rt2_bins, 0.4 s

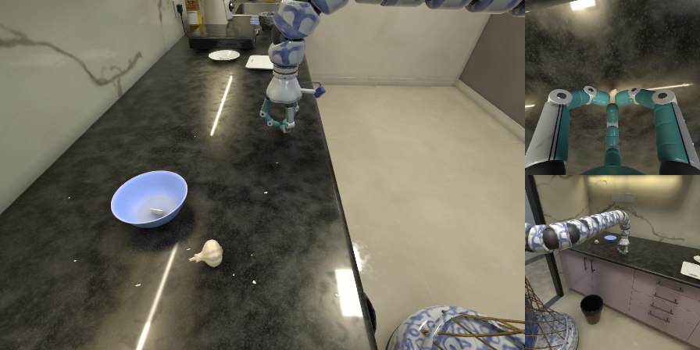R 819 185 880, 1 0 -100, -10 100 0, 9, tips 0 -13 132, 11 6 132, -11 6 132. Camera 382 658 1272, 55 -50 -66, -67 -74 0

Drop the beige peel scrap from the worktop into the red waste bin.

0 128 128 128 128 128 128 255 128 128 128 128 128 128 128 128 128
